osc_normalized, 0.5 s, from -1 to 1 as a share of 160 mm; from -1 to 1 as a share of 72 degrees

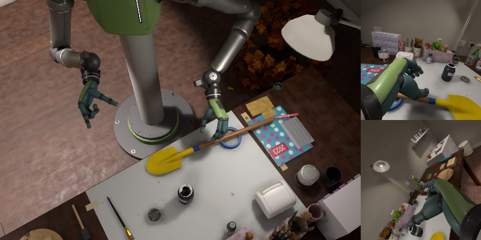R 503 -26 329, 65 75 -11, 75 -66 -4, 72, tips 15 -12 123, 15 105 124, 6 44 75, -10 40 66, -21 39 60. L 454 346 122, 71 -35 -61, -61 -75 -27, 45, tips 15 -16 125, 21 -76 126, 4 -76 126, -12 -77 122, -27 -79 109. Camera 1053 317 1387, -46 -6 -89, -8 100 -3

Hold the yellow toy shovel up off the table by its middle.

[0.000, 0.000, 0.000, 0.000, 0.000, 0.000, -0.49, 0.000, 0.000, 0.000, 0.000, 0.000, 0.000, 0.000, 0.000, 0.000, 0.000, 0.000, 0.000, 0.000, 0.000, 0.000, -0.150, 0.060, -0.269, 0.100, -0.051, -0.268, 0.11, 0.000, 0.000, 0.000, 0.000, 0.001, -0.001, 0.000, 0.003, -0.001, 0.000, 0.000, 0.000, 0.000, 0.000, 0.000]
